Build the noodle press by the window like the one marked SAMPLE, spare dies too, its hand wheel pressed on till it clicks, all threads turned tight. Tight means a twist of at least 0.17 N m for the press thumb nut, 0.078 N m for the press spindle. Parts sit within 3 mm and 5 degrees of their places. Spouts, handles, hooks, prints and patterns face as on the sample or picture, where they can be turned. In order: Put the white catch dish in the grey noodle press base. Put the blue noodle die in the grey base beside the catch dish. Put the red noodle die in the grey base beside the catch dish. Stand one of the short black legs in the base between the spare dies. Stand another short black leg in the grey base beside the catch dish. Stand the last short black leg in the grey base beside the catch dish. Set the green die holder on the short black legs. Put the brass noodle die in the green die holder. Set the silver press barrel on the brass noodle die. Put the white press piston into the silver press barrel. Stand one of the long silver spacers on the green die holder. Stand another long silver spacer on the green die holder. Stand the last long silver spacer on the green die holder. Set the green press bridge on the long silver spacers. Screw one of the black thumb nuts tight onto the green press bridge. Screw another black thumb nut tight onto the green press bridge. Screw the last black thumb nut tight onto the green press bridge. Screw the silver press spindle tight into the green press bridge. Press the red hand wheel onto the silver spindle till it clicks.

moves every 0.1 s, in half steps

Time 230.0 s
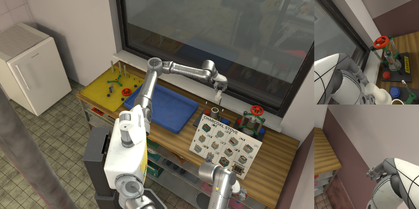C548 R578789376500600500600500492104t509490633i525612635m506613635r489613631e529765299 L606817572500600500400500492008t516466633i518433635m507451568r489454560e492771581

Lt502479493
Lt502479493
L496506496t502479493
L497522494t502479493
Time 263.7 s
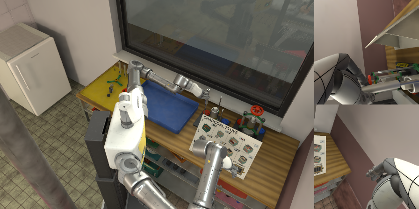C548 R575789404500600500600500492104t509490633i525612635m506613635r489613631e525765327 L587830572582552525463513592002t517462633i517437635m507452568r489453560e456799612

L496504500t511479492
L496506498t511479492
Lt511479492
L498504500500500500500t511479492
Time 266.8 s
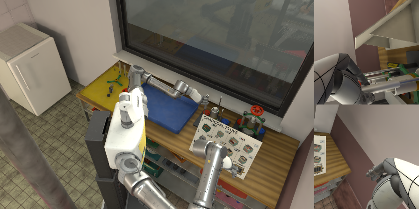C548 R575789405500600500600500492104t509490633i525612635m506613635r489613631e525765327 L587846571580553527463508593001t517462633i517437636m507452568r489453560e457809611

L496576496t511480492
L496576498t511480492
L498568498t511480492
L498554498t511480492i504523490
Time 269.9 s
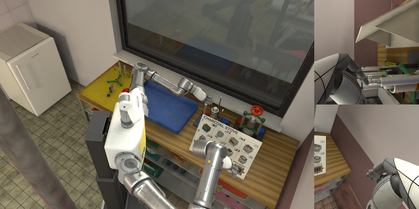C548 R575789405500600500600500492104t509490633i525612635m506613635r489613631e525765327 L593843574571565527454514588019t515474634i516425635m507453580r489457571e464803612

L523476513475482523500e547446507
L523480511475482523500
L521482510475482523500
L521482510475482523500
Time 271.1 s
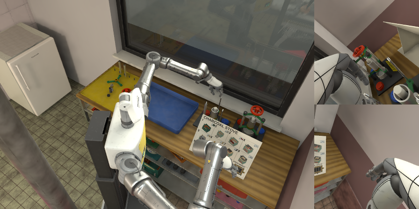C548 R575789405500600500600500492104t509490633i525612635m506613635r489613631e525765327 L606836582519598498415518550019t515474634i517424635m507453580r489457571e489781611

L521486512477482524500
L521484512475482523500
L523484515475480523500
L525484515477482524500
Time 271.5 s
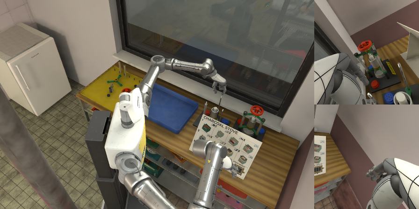C548 R575789405500600500600500492104t509490633i525612635m506613635r489613631e525765327 L611833584503598482407509536019t515474634i517424635m507453580r489457571e497787610

L525484515478482522500
L523484515480484520500
L519486512484488516500
L513490507489492511500
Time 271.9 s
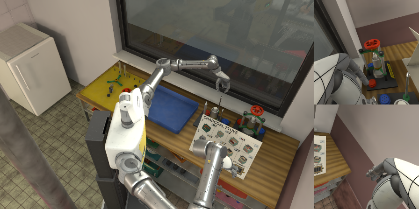C548 R575789405500600500600500492104t509490633i525612635m506613635r489613631e525765327 L615831587493595469403501526019t515474634i517424635m507453580r489457571e507791606

L504494502
L498494500500498500500
hold
hold
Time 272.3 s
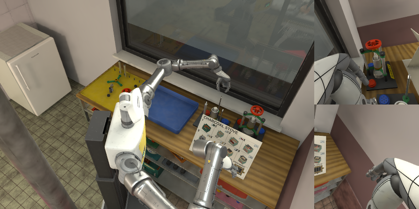C548 R575789405500600500600500492104t509490633i525612635m506613635r489613631e525765327 L616830587492594467403500524019t515474634i517424635m507453580r489457571e509791605

B499501501
B492506510
B480514524
B467523538
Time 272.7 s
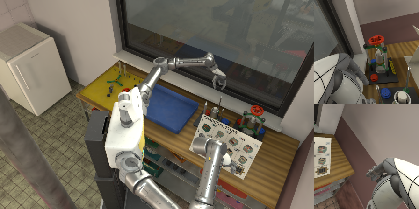C548 R574790413499600501600501496104t509490633i525612635m506613635r489613631e525765333 L607830597492594467402499520019t515474634i517424635m507453580r489457571e501791610

B458529548
B454531553
B456530551
B464525542
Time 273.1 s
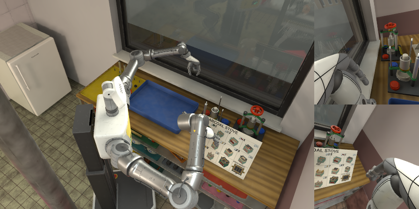C548 R558788449500600499599500511104t509490633i525612635m506613635r489613631e525765359 L563830636499594465400500505019t515474634i517424635m507453580r489457571e460791630

L509498487 B475517529
B488508515
B493507512
B487516521
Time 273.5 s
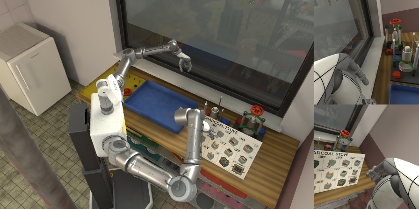C548 R556790457499600500599501516104t509490633i525612635m506613635r489613631e524766370 L551830644500594466400499500019t515474634i517424635m507453580r489457571e444792636

B476528535
B467537546
B463541552
B463541551
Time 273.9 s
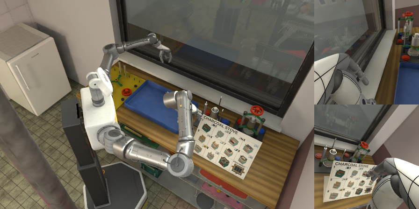C548 R538788492500600499595500530104t509490633i525612635m506613635r489613631e523765396 L508830677505594466401500486019t515474634i517424635m507453580r489457571e408791650

B469534544
B478525533
B489512517
B494508510
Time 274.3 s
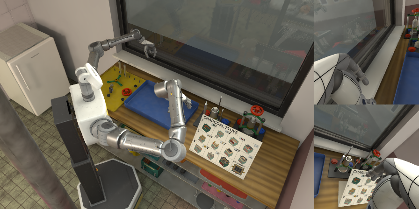C548 R529789508500600499593500537104t509490633i525612635m506613635r489613631e519766415 L484830690508594466402500478019t515474634i517424635m507453580r489457571e381792658

B492516518
B484530533
B477541545
B473547551
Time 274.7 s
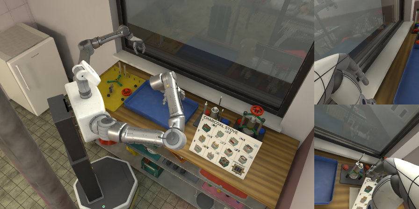C548 R516789531499600500588501547104t509490633i525612635m506613635r489613631e516765436 L453830708510594468405499468019t515474634i517424635m507453580r489457571e357791664

B473548552
B476542546
B482532535
B490518520
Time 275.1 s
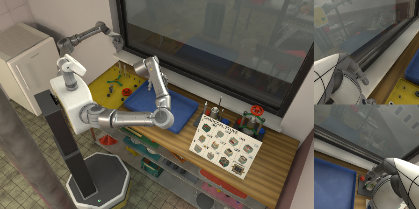C548 R495788559500600499582500557104t509490633i525612635m506613635r489613631e507765464 L411830726515594469410500457019t515474634i517424635m507453580r489457571e319791671

hold
hold
hold
hold
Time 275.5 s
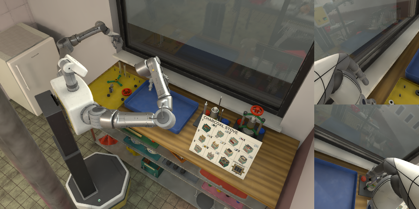C548 R497789558499600500582501557104t509490633i525612635m506613635r489613631e506765467 L412830725514594469410500456019t515474634i517424635m507453580r489457571e316792671

hold
hold
hold
hold
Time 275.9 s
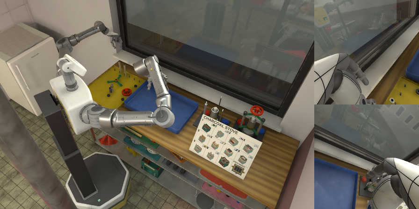C548 R495789559500600500582500558104t509490633i525612635m506613635r489613631e506765468 L410830726515594469410500456019t515474634i517424635m507453580r489457571e316792671

hold
hold
L496514498
L496532498
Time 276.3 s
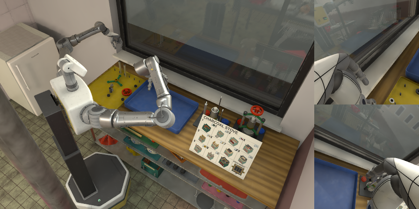C548 R495789559500600500582500557104t509490633i525612635m506613635r489613631e506765468 L410832726515594469410500456019t515474634i517424635m507453580r489457571e316792671

L496556498
L496572498
L496586498
L494590497
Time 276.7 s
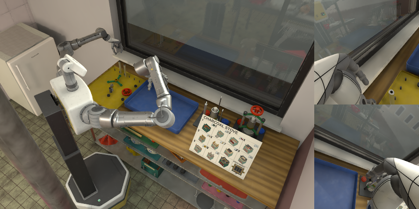C548 R495789559500600500582500557104t509490633i525612635m506613635r489613631e506765468 L410849726515594469410500457019t515474634i517424635m507453580r489457571e316799670

L494588497
L494576497
L496558498
L498538498
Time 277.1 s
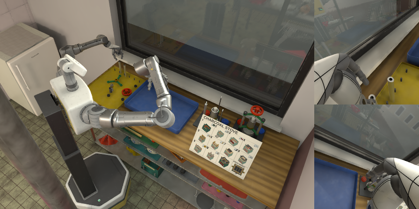C548 R495789559500600500582500557104t509490633i525612635m506613635r489613631e506765468 L409864726515594469410500456019t515474634i517424635m507453580r489457571e317808669

L498518496
hold
hold
hold
L500496498
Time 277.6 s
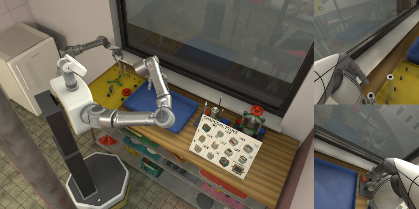C548 R495789559500600500582500557104t509490633i525612635m506613635r489613631e506765468 L409865726515594469410500456019t515474634i517424635m507453580r489457571e318809669

hold
L500504498500498500500
L500514498
L500524496e512510501
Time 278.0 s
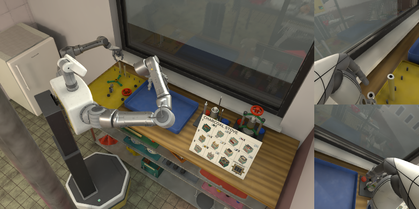C548 R495789559500600500582500557104t509490633i525612635m506613635r489613631e506765468 L409867726515594469410500456019t515474634i517424635m507453580r489457571e318810669

L500528496
L500526498
L498524498
L498518498t501497500i500502500
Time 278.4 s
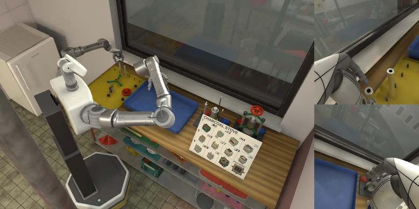C548 R495789559500600500582500557104t509490633i525612635m506613635r489613631e506765468 L409873726515594469410500456019t515474634i517424635m507453580r489457571e319812668

L498512496t501495500i500504500
L500506496
Lt501497500i500504500
Lt501497500i500504500
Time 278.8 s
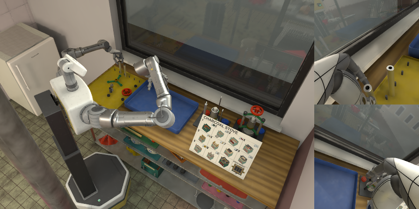C548 R495789559500600500582500557104t509490633i525612635m506613635r489613631e506765468 L409875726515594469410500456012t515469634i517428635m507453580r489457571e320814668

Li500504500
Lt501497500i500504500
Li500504500
Lt500497500i500504500
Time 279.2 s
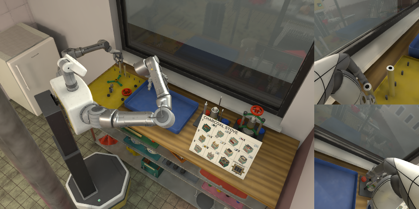C548 R495789559500600500582500557104t509490633i525612635m506613635r489613631e506765468 L409875726515594469410500456007t516466634i517433635m507453580r489457571e320814668

Lt500497500i500504500
Lt500501500i500501500
Lt500493498i501508497m500500499r500500499
L498486498500498500500t501485495i502515494m500500496r500500497
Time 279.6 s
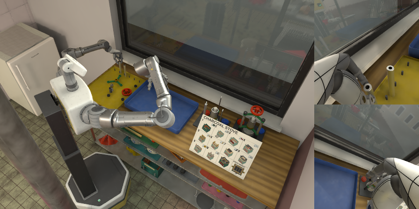C548 R495789559500600500582500557104t509490633i525612635m506613635r489613631e506765468 L409875726515594469410500456005t516466634i517436635m507453579r489457571e320814668

L498466496500496500500t502479493i503519493
L500436496502492498500t502479493i503517493m500500497r500500497
L503408494502488498500t502480493i503518493m500500497r500500497
L503388494500484500500t501480493m500500497r500500497
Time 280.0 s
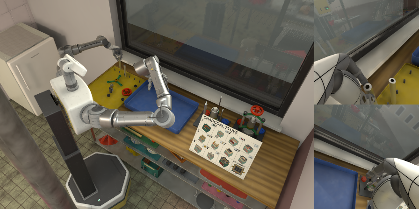C548 R495789559500600500582500557104t509490633i525612635m506613635r489613631e506765467 L409861726518594471414501449003t516465634i517437635m507453575r489457567e315807669

L503382494500480500500t501480493m500500497r500500497
L505382494500478500500t501480493m500500497r500499497e481430504
L505380494500478500500t501480493m500500497r500499497
L505380494498478500500t501480493m500500497r500499497
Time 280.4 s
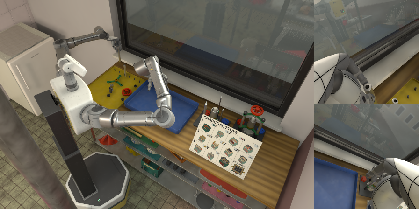C548 R495789559500600500582500557104t509490633i525612635m506613635r489613631e506765468 L411839726521594474422500438003t516465634i517437635m507452571r489456563e310792669

L503382492498478500500t501480493m500500497
L503384492500480498500t501480493m500499497r500499498
L505386494500482498500t501480493
L503404494500486500500t501480493r499498499
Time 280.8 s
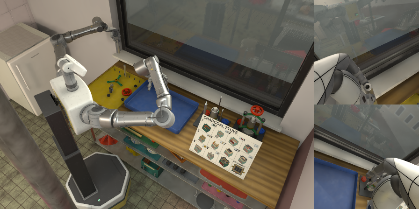C548 R495789559500600500582500557104t509490633i525612635m506613635r489613631e506765468 L412812725526594477433501426004t516465634i517437635m507451568r489455560e308781668

L503430494500492500500t501480493
L500458496500496500500t501480493
L500480498t501480493
Lt501480493
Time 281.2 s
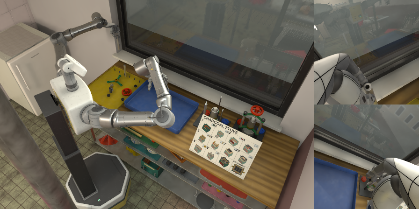C548 R495789559500600500582500557104t509490633i525612635m506613635r489613631e506765468 L412805725526594478435500424004t516465634i517437635m507451568r488453560e309777669

Lt501480493
Lt501480493
Lt501480493
Lt501480493
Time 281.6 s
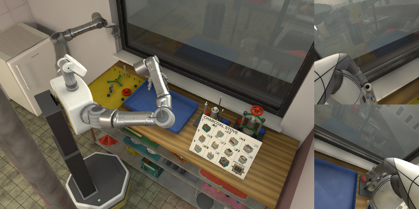C548 R495789559500600500582500557104t509490633i525612635m506613635r489613631e506765468 L412805725526594478435500424004t516465634i517437635m507451568r488453560e309777669

L496496496t501480493
Lt501480493
Lt501480493
L498498496t501480493
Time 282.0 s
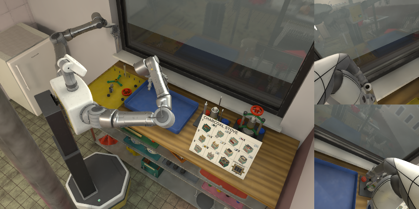C548 R495789559500600500582500557104t509490633i525612635m506613635r489613631e506765468 L412805725526594478435500424004t516465634i517437635m507451568r488453560e309777668

Lt501480493
Lt501480493 B500499499
Lt501480493 B504492492
Lt501480493 B510479478
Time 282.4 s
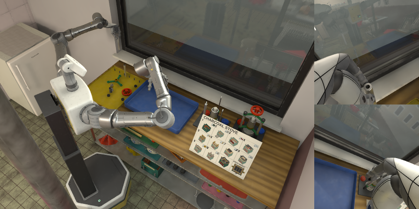C548 R496789558500600499582500557104t509490633i525612635m506613635r489613631e507765466 L414806725527594478435500424004t516465634i517437635m507451568r488453560e311777668

Lt501480493 B516465463
Lt501480493 B520455452
Lt501480493 B523449448
Lt501480493 B522450449
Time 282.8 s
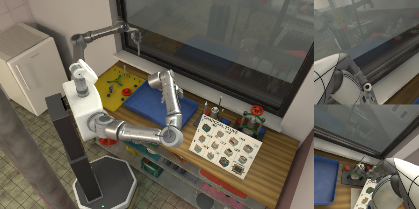C548 R521790524499600500590501544104t509490633i525612635m506613635r489613631e515766436 L464805701522594474424500435004t516465634i517437635m507451568r488453560e348777663

Lt501480493 B519458457
Lt501480493 B513471468
Lt501480493 B507486484
Lt501480493 B505492489
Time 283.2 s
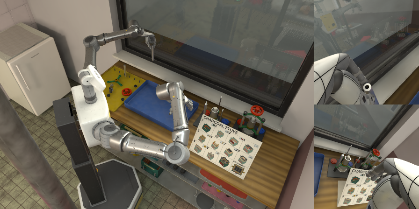C548 R530789505499600500593500537104t509490633i525612635m506613635r489613631e519765416 L487805686520594473419500441004t516465634i517437635m507451568r488453560e373777656

Lt501480493 B512486482
Lt501480493 B522473467
Lt501480493 B530462455
Lt501480493 B533456449
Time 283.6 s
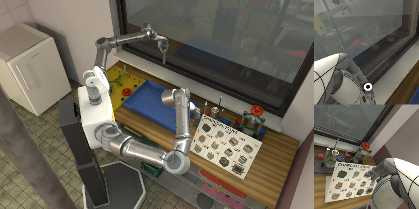C548 R543789485500600499596500527104t509490633i525612635m506613635r489613631e522766397 L519806669518594470414500450004t516465634i517437635m507451568r488453560e399778651

Lt501480493 B533456449
Lt501480493 B529461455
Lt501480493 B522471466
Lt501480493 B512485481
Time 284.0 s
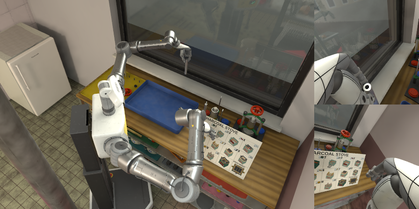C548 R556789454499600501599500516104t509490633i525612635m506613635r489613631e525765370 L555805640513594469408500460004t516465634i517437635m507451568r488453560e434777637

Lt501480493 B507493489
Lt501480493 B512491485
Lt501480493 B523482472
Lt501480493 B534472459
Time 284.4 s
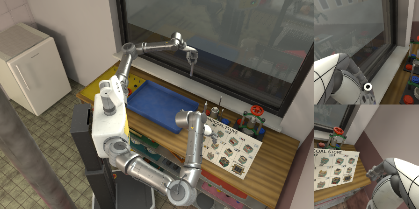C548 R559788446500600499600500510104t509490633i525612635m506613635r489613631e526765361 L569806631513594467406501466004t516465634i517437635m507451568r488453560e449777632

Lt501480493 B541466451
Lt501480493 B543464448
Lt501480493i503517493 B539467452
Lt501480493 B531475462
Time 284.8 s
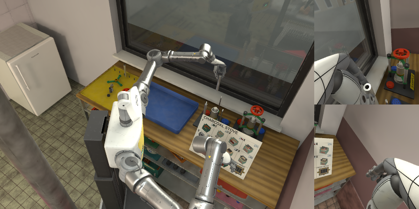C548 R575790409499600501600501495104t509490633i525612635m506613635r489613631e526765334 L612806591507594467402500480004t516465634i517437635m507451568r488453560e490777614

Lt501480493 B520485476
Lt501480493
Lt501480493
Lt501480493
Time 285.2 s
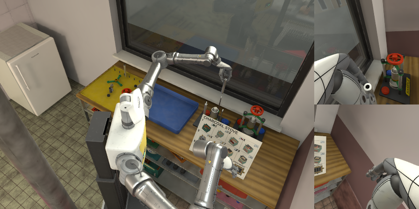C548 R575789405500600500600500492104t509490633i525612635m506613635r489613631e525765327 L616805586506594466402500482004t516464634i517437635m507451568r488453560e500777608

Lt501480493
Lt501480493
Lt501480493
Lt501480493
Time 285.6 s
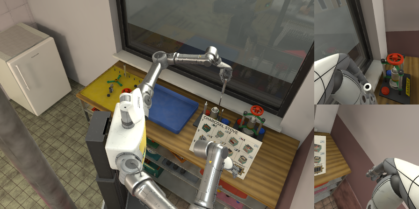C548 R576789404499600500600501492104t509490633i525612635m506613635r489613631e525765327 L617806585506594466402500482004t516464634i517437635m507451568r488453560e501777608

Lt501480493
Lt501480493
Lt501480493
Lt501480493
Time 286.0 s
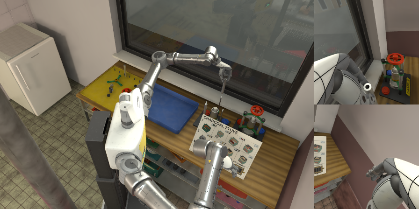C548 R575789405500600500600500492104t509490633i525612635m506613635r489613631e526765327 L616806586506594466402500482004t516464634i517437635m507451568r488453560e501777608

L498504496t501480493
L498514498t501480493
L496520500t501480493
L496520500t501480493
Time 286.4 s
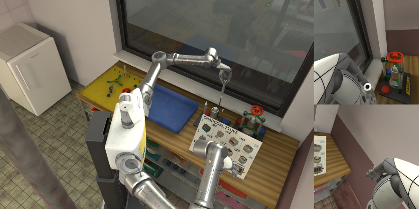C548 R575789404500600500600500492104t509490633i525612635m506613635r489613631e526765327 L617808586506594466402500482004t516464634i517437635m507451568r488453560e501778608

L496512498t501480493
Lt501480493
Lt501480493
Lt501480493
Lt501480493
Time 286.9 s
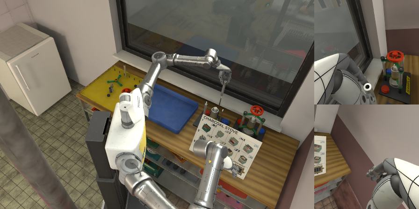C548 R575789405500600500600500492104t509490633i525612635m506613635r489613631e526765327 L617810586506594466402500482004t516464634i517437635m507451568r488453560e500779608

L496502500t501480493
L496508500t501480493
L496514498t501480493
L498514498t501480493
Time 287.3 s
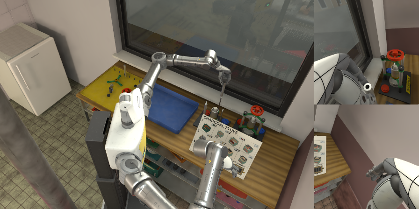C548 R575789405500600500600500492104t509490633i525612635m506613635r489613631e526765327 L616813586506594466402500482004t516464634i517437635m507451568r488453560e500779608

L498514498t501480493
L496514498t501480493
L496510498t501480493
Lt501480493
